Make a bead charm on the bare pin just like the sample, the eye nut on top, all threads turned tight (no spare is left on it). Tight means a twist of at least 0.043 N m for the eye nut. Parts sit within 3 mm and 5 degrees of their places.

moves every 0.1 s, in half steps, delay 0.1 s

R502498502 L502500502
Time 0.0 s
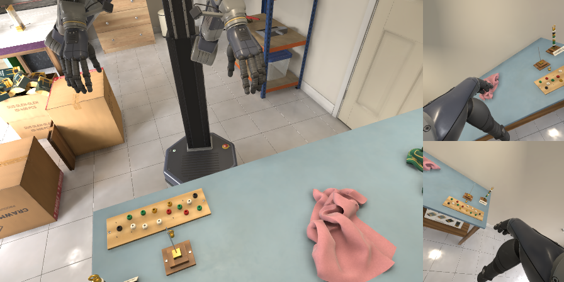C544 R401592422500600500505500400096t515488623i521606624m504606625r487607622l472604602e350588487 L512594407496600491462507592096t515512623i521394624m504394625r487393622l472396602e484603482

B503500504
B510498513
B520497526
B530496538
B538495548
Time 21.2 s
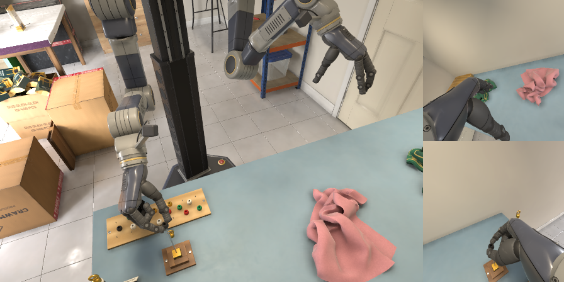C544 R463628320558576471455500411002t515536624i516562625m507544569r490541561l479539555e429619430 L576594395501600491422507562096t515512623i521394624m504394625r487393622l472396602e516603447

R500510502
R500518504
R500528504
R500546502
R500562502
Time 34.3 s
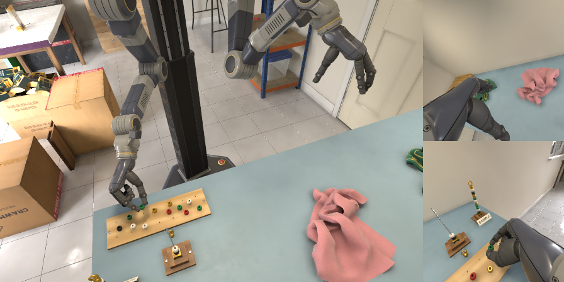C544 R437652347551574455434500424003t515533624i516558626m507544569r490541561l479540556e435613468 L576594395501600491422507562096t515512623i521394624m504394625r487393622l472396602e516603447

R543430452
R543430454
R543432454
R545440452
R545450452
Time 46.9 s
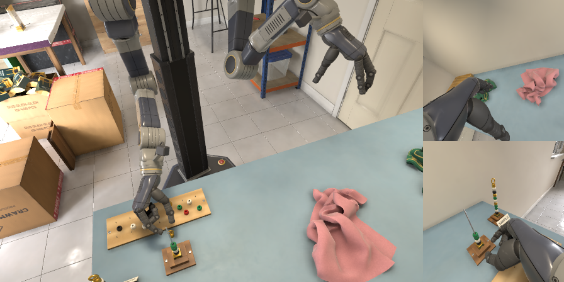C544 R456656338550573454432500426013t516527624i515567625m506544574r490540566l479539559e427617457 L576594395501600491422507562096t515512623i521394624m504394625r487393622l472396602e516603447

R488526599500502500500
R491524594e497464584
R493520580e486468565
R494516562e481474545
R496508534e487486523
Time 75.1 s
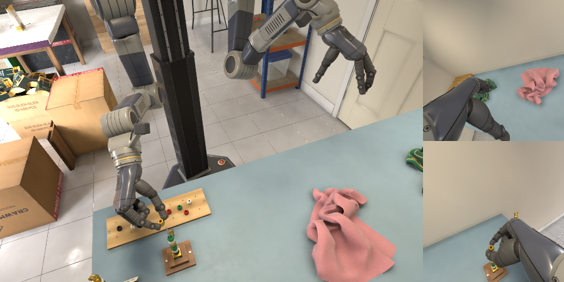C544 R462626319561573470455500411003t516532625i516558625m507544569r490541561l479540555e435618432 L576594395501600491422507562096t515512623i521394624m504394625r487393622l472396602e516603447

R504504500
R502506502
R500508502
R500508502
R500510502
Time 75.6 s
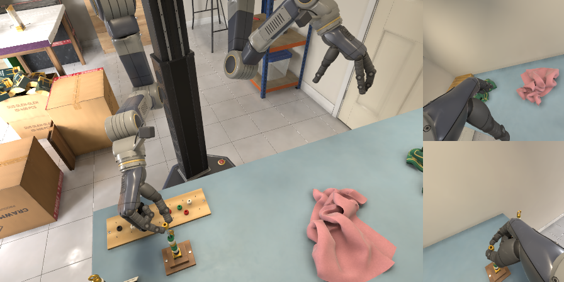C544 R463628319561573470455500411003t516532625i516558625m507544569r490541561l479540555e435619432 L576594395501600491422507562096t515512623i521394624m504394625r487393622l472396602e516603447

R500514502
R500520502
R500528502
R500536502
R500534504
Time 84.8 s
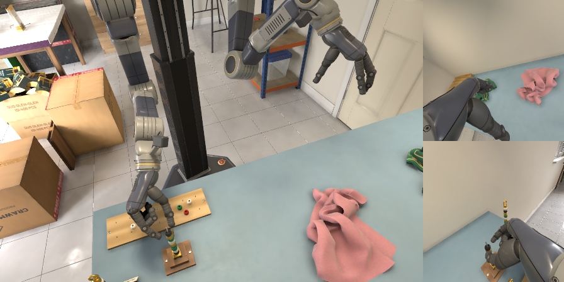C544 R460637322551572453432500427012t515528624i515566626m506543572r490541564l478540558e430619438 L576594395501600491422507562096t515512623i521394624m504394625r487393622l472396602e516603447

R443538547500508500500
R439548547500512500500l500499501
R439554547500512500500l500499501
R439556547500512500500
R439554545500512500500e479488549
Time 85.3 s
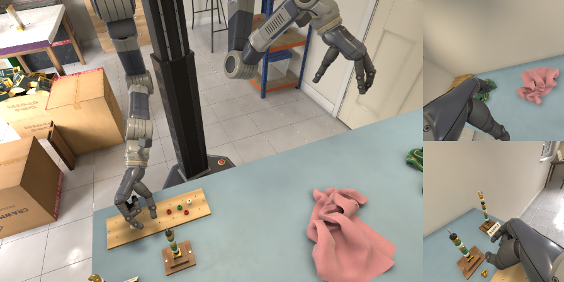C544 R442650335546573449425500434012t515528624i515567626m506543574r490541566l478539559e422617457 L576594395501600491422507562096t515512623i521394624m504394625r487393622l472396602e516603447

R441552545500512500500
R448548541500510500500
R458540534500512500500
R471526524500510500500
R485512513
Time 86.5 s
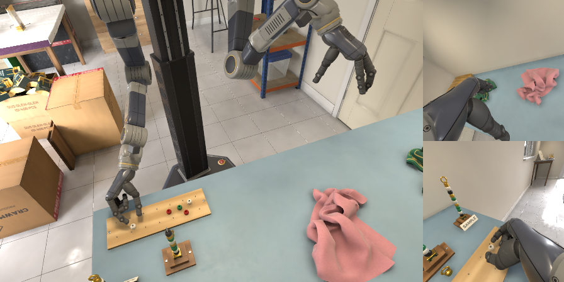C544 R428664343540573444419500442011t515528624i515566626m506543574r490541566l478539559e421615464 L576594395501600491422507562096t515512623i521394624m504394625r487393622l472396602e516603447

R496524494t500504500i500494500
R498516500t500505500i501493500
R500506502i501492499
R500502502t500505500i501492499
R500502502t500501499i500497499
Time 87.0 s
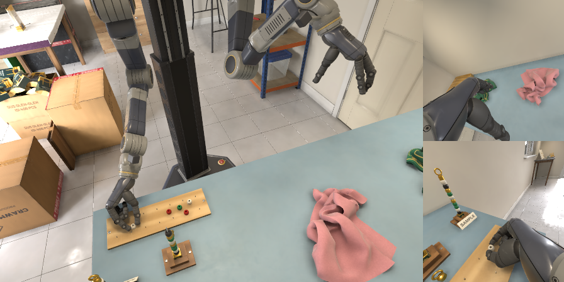C544 R427669341540573444419500442004t515532625i516559626m506543574r490541566l478539559e422615462 L576594395501600491422507562096t515512623i521394624m504394625r487393622l472396602e516603447

Rt500505498i500495498m500500499r500500499l500500499
Rm500500497r500500497l501500497
R500500502
Rt500504499m500500497r500500497
Rm500500497l500501498
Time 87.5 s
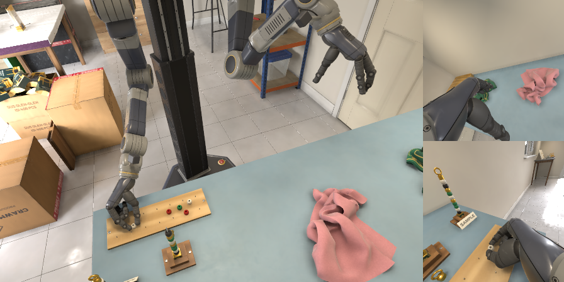C544 R427669341540573444419500442003t515533624i516557625m506544571r490541563l479539557e422615462 L576594395501600491422507562096t515512623i521394624m504394625r487393622l472396602e516603447

hold
hold
R500494502
R500486502
R502468500r500501499
R506450496
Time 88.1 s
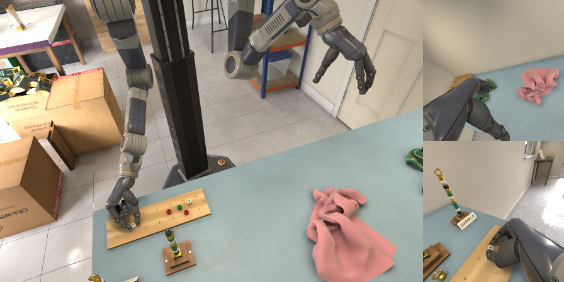C544 R427668342540573444419500442003t515532624i516557625m506544569r490541562l479540555e422615462 L576594395501600491422507562096t515512623i521394624m504394625r487393622l472396602e516603447

R521432489500496500500
R537420482500492500500
R550414473500488500500
R558416467500488500500
R560418467500488500500
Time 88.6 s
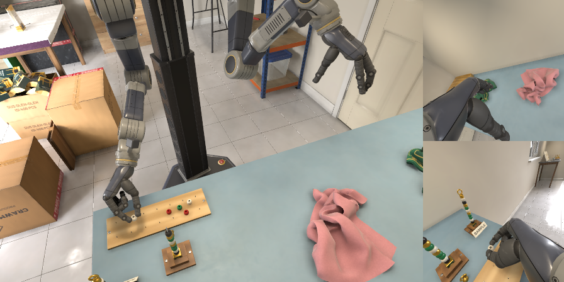C544 R437647336544573447423500437003t515532624i516557625m506544569r490542561l479540555e422617457 L576594395501600491422507562096t515512623i521394624m504394625r487393622l472396602e516603447

R560420467500488500500
R562424466498490500500
R562434466498490500500
R556456467500488500500
R546480473500488500500
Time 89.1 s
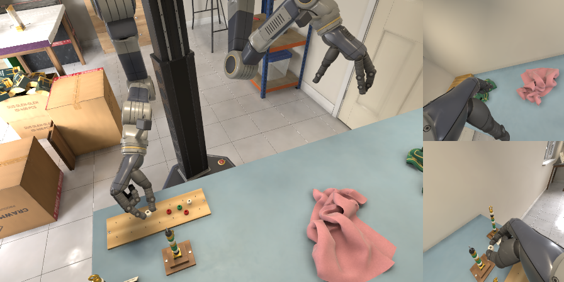C544 R454627327549573451429500429003t515532624i516557625m506544569r490542561l479540555e429619440 L576594395501600491422507562096t515512623i521394624m504394625r487393622l472396602e516603447

R525494485
R506496496
hold
hold
hold
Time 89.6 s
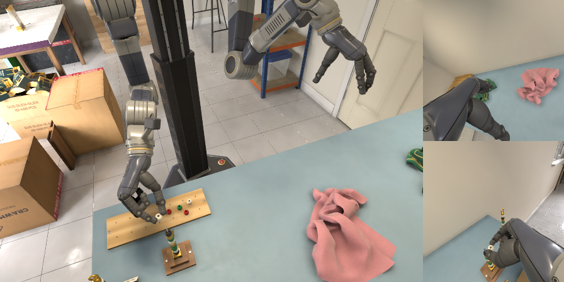C544 R459626323551573454432500426003t515532624i516557625m506544569r490542561l479540555e430619438 L576594395501600491422507562096t515512623i521394624m504394625r487393622l472396602e516603447

hold
R500502502
R498502502
hold
hold
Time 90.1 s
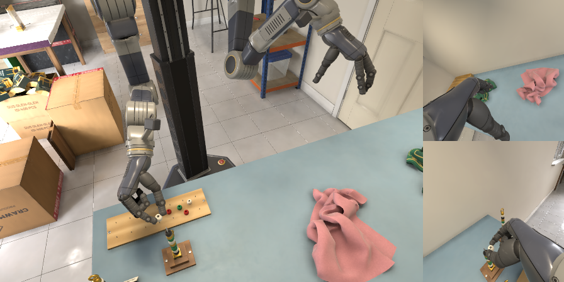C544 R458626323551573453432500426003t515532624i516557625m506544569r490542561l479540555e430619438 L576594395501600491422507562096t515512623i521394624m504394625r487393622l472396602e516603447

R500498502
hold
R506498496
R513498489
R517498483
R517500485
R511502491
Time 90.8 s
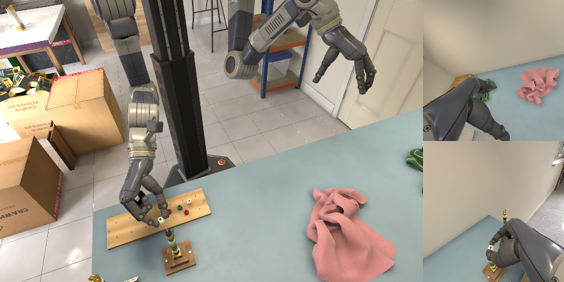C544 R461626320551573453432500426003t515532624i516557625m506544569r490542561l479540555e432619434 L576594395501600491422507562096t515512623i521394624m504394625r487393622l472396602e516603447

R506504496
R502504500
R500506502
R500508502
R500508502
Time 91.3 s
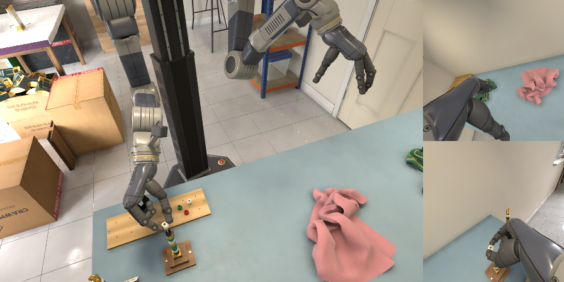C544 R463628319551573453432500426003t515532624i516557625m506544569r490542561l479540555e432619434 L576594395501600491422507562096t515512623i521394624m504394625r487393622l472396602e516603447

R500510502
R500512502
R500512502
R500514502
R500512502t499502500i500498500
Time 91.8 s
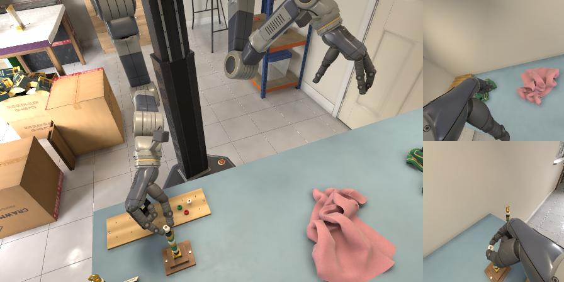C544 R463632319551572453432500426003t515532624i516557625m506544569r490542561l479540555e432619435 L576594395501600491422507562096t515512623i521394624m504394625r487393622l472396602e516603447

R498506502t499500500i500499500
Rt500499500i500501500
Rt501497500i500503500
Rt501496500i500504500
Rt500495500i499507500m500500502r500500501l500500501
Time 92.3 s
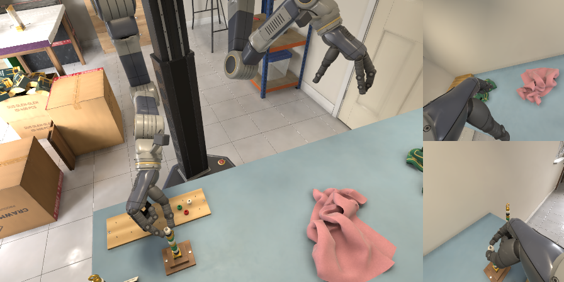C544 R463633319551573453432500426006t515530624i516559626m506544569r490542561l479540555e431619435 L576594395501600491422507562096t515512623i521394624m504394625r487393622l472396602e516603447

Rt500498500i499506500r500499503l500500502
Rm500499503r500498503
Rm500500502r500499503l500500502
R502498504i500501500m500500502l500500502
Rm500500502r500500502
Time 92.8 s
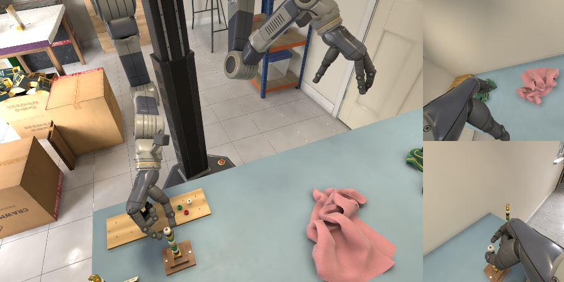C544 R463633319551573453432500426012t515527624i515566626m506543572r491540564l478540558e431619435 L576594395501600491422507562096t515512623i521394624m504394625r487393622l472396602e516603447

R500498502m500500502
Rl500499501
hold
R498498506t500497500i500503500
R485500519502504500500
R472508536504510502500
R469532550504518504500
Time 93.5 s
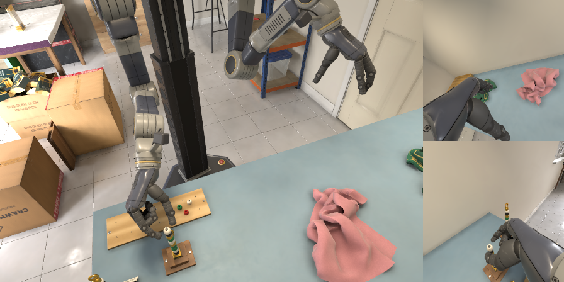C544 R460634321549573453431501428016t515525624i515569626m506543574r491540566l478539559e430619438 L576594395501600491422507562096t515512623i521394624m504394625r487393622l472396602e516603447

R477556559506522504500
R484572561506524504500
R491580560508526504500
R493582556508526504500
R493578548508526504500
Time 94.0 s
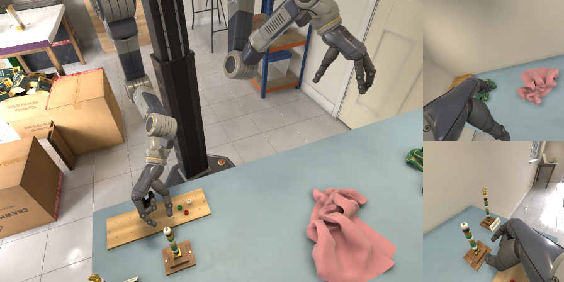C544 R455651337535578448416501445017t515524624i515569626m506543574r491540566l478539559e422618448 L576594395501600491422507562096t515512623i521394624m504394625r487393622l472396602e516603447

R499566526508526504500
R504550504506524504500
R506526496504514504500
hold
hold
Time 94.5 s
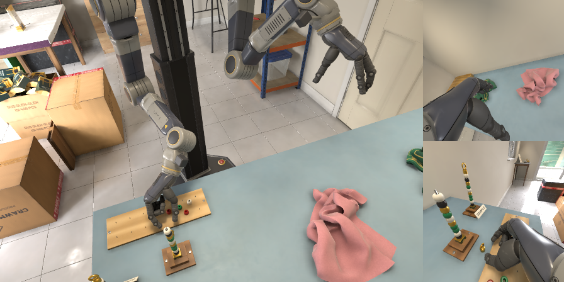C544 R454665341522582447408500461017t515524624i515569626m506543574r491540566l478539559e425619444 L576594395501600491422507562096t515512623i521394624m504394625r487393622l472396602e516603447

hold
hold
R505510488t500502500i500498500l501500500
R511520475i500499500
R512522473t500501500
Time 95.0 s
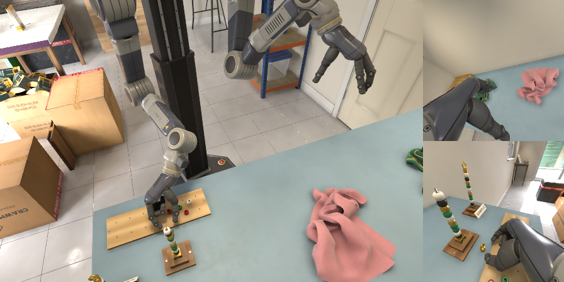C544 R455667339522582447408500461016t515525624i515568626m506543574r491540566l479539560e427619441 L576594395501600491422507562096t515512623i521394624m504394625r487393622l472396602e516603447

R507520480t500504500i500495500
R502514492t500505500i500494500
Ri500494500
R500500502t499504500i500494500
R500502502t500504500i501494500
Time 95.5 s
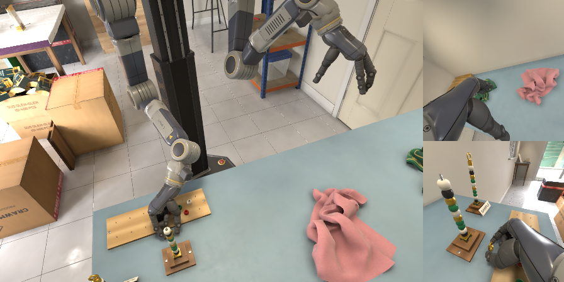C544 R457671335522582447408500461007t515530624i516562626m506543574r491540566l479539559e429619438 L576594395501600491422507562096t515512623i521394624m504394625r487393622l472396602e516603447

Rt500504500i501494500
Rt500505500i501493500
Rt500504499i500495498
Rt500508497i501491496m500500497r500500498l500500498
R500500502t501510496i502490495r500500497
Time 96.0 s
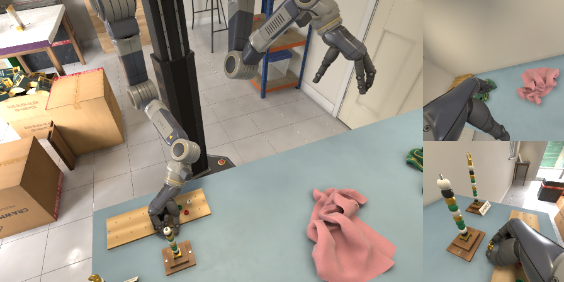C544 R457671335522582447408500461003t515532625i516557626m506543574r491540566l479539559e429619438 L576594395501600491422507562096t515512623i521394624m504394625r487393622l472396602e516603447

R500494502t500507498i501494498m500500497l501500497
R500486502t500505499i501496499m500500497r500500497
R500472502m500500497r500500497l500500498
R500456502500498498500m500500497l500500498
R500436498500496500500m500500497r499501498l500501498
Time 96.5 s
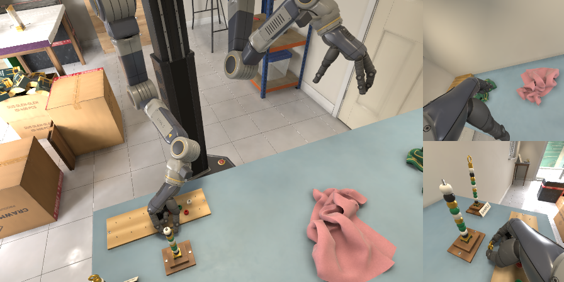C544 R457667335522582447408500461003t515533624i516558626m507544569r491540561l479539556e428619439 L576594395501600491422507562096t515512623i521394624m504394625r487393622l472396602e516603447

R498420496500494500500
R500410492500492500500
R503408490500492500500
R503404490500492500500
R501406490500492500500
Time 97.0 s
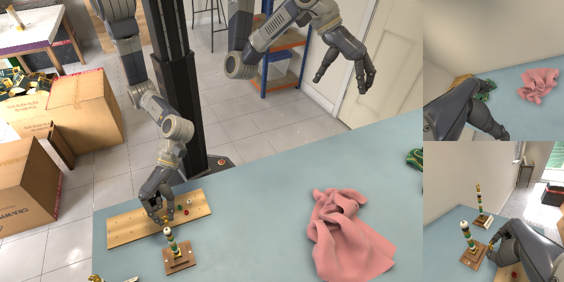C544 R457647333525582449410500456003t515533624i516558626m507544567r490540560l479540554e429619438 L576594395501600491422507562096t515512623i521394624m504394625r487393622l472396602e516603447

R501414488498492500500
R501428484498492500500
R505458474500494500500
R510486467500496500500
R507500478
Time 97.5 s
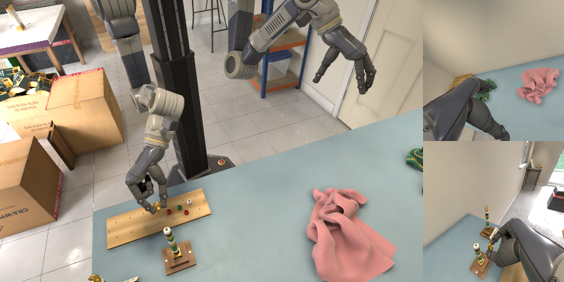C544 R459626328529582451414500449003t515533624i516558626m507544567r490540560l479540554e434619429 L576594395501600491422507562096t515512623i521394624m504394625r487393622l472396602e516603447

R502500494
hold
hold
R507498490
R513500479500498500500
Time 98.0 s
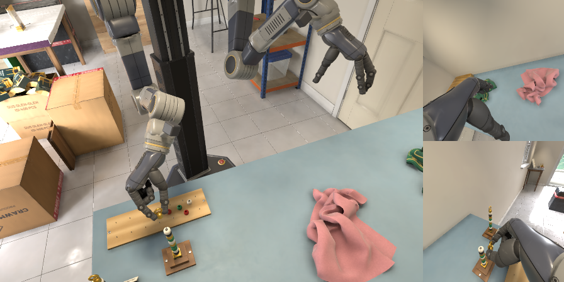C544 R459627326530582451414500449003t515533624i516558626m507544567r490540560l479540554e435618429 L576594395501600491422507562096t515512623i521394624m504394625r487393622l472396602e516603447

R515500475
R513500479t502505498i500495498r500501499
R509502486
R502504494
R500504500
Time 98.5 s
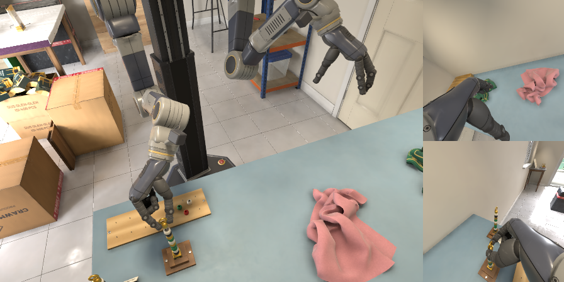C544 R463627320530582451415500448003t516533624i516558625m507544567r490541559l479540554e438617424 L576594395501600491422507562096t515512623i521394624m504394625r487393622l472396602e516603447

hold
R500502502
R500502502
R500502502
R500502502t500505499
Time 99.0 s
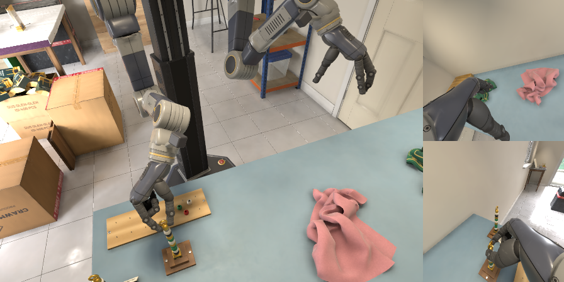C544 R463628319530582451415500448003t516533624i516558625m507544567r490541559l479540554e438617424 L576594395501600491422507562096t515512623i521394624m504394625r487393622l472396602e516603447

R500502502
R500502504
hold
R500500502t500504499i501496499
Rt500501500i500499500
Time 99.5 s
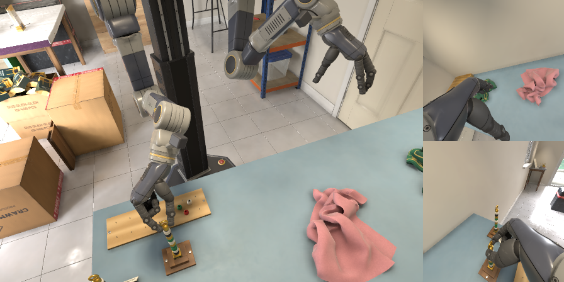C544 R463629319530582451415500448003t516532624i516557625m507544567r490541559l479540554e438617424 L576594395501600491422507562096t515512623i521394624m504394625r487393622l472396602e516603447

R498498502t500499500i500501500
Rt500498500i500502500
Rt500497500i499503500
Rt500496500i499505500
R500498502t500493500i499509500m500500502r500500502l500500502
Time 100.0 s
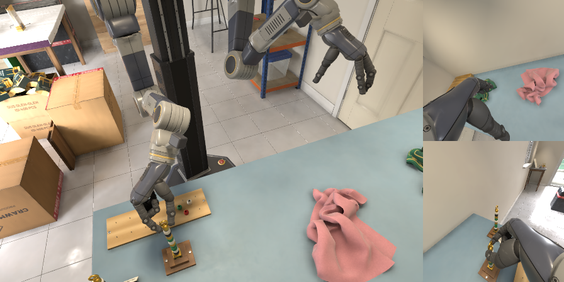C544 R463629319530582451415500448007t516530624i516560626m507544567r490541559l479540554e438617424 L576594395501600491422507562096t515512623i521394624m504394625r487393622l472396602e516603447

Ri500508500m500500505l500500503
Rt499497500i500506500
Rm500500505r500500502
R500496500506496504500t499501500m500500502r500500502l500500502
R502494498515490513500m500500502r500500502
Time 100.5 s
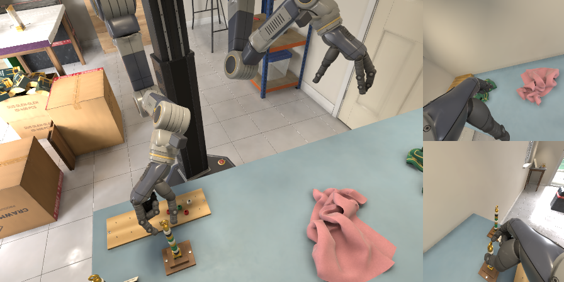C544 R463629319530582452415500448017t515524624i515569625m507543572r490541562l479540557e438617423 L576594395501600491422507562096t515512623i521394624m504394625r487393622l472396602e516603447

R502492498521486519500i500499500r500500502
R504490498525484521500r500500502l500499501
R504490496525484521500
R502490496525484521500
R502490498525484521500r500499501l501500501
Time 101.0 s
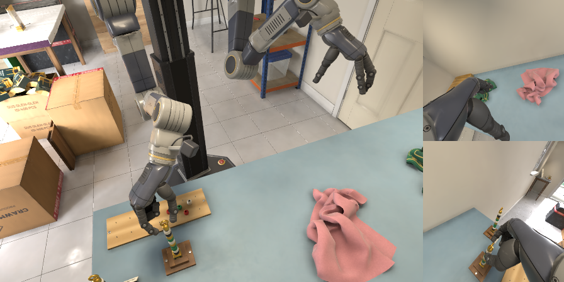C544 R463628319519595474423498436016t515525624i515569626m507543574r490541565l478539559e443613413 L576594395501600491422507562096t515512623i521394624m504394625r487393622l472396602e516603447

R504490498523484519500
R504490498523484519500
R504492498525484521500
R502494498517468517500
R500498500508438508500
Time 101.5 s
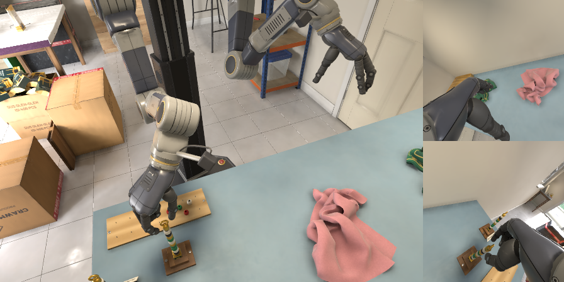C544 R464626319502600498436500423016t515525624i515569626m507543574r490540566l479539560e447608404 L576594395501600491422507562096t515512623i521394624m504394625r487393622l472396602e516603447

R500500502502416502500t500504500i500495500
R498498504500408500500
R498498504500408498500t500504500i500495500
R500498502500408498500t500504500i500494500
R500498500498430498500t500504500
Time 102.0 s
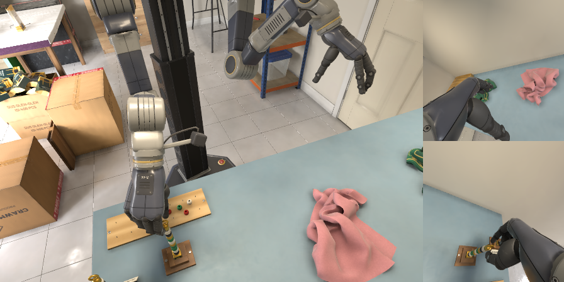C544 R464626319500600501510501401009t515529624i515564626m507543574r490540566l479539560e437612408 L576594395501600491422507562096t515512623i521394624m504394625r487393622l472396602e516603447

R500498500498466498500t500504500
Rt500499500
Rt500504499i501494498r500500499l500500499
Rt500502500i501496500r499500500
Rt500504500i501496500r500500501
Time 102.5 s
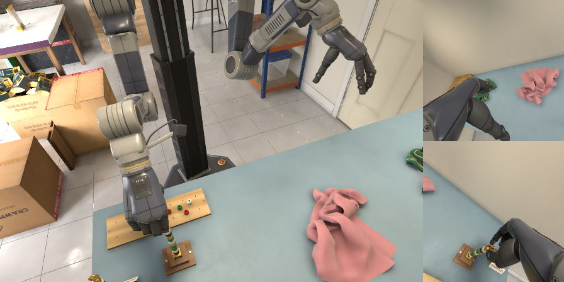C544 R464626318500600500534500406002t515533624i516557625m507543574r490540566l479539559e436612407 L576594395501600491422507562096t515512623i521394624m504394625r487393622l472396602e516603447

Rt500503501i500498501r500500501
Rt500504500i500496500
Rt500504500i500496500l500500501
Rt500505500
R500498504500522500500t500505500i500499500
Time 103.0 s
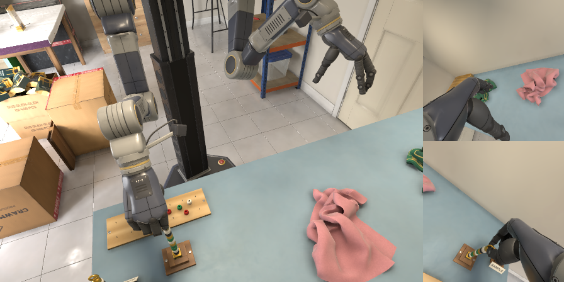C544 R464626318500600500533500406000t515538624i516553626m507543574r490540566l479539559e436612407 L576594395501600491422507562096t515512623i521394624m504394625r487393622l472396602e516603447

R500498504500558500500t500503499i501495499r500500499
R500500504500584500500t501506498i502491497m500500498r500500498l500500498
R502500502500592502500t501506497i502490496m500500497r500500497
R502500500500592502500t502510497i502490497m500500497r500500497l501500497
R500498500498594502500i501491497m500500497r500500497
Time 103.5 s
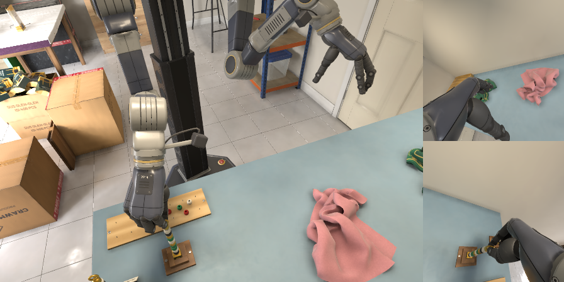C544 R464626319500600501470501404000t514539624i517550625m507543571r490540564l478539558e444610406 L576594395501600491422507562096t515512623i521394624m504394625r487393622l472396602e516603447

R498498502500594500500t503511497m500500497r500500497l501501498
R500500502500592500500t503511496i501490496m500500497r500500497l500500498
R500500502500592502500t503513496i501489496m500500497r500500497l500500498
R500500502500592502500m500500497r500500497l500500498
R500498502500572500500t502506498i501495498m500500499r500500499l500500499
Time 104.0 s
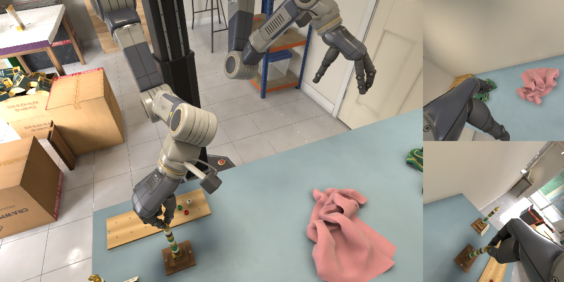C544 R464626318500600500407500463000t514540624i517550625m507544567r490540560l479540555e458598395 L576594395501600491422507562096t515512623i521394624m504394625r487393622l472396602e516603447

R500498504500534500500t501500500i501500500m500500502r500500502l500500501
Rt500498500i500501500r500500502
Rt500497500i500502500
Rt500496500i499503500
Rt501494500i499509500m500500502r500500501l501500501
